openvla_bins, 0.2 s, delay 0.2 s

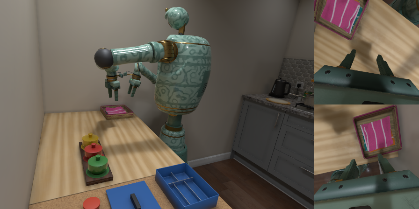R -202 -81 1433, -33 92 22, -44 -35 83, 64. L -292 -47 1255, -3 91 42, 69 32 -65, 62. Base. Camera 537, 10 -95 -28

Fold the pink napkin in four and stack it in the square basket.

134 125 119 125 128 127 156 138 129 107 125 120 126 156 128 128 128
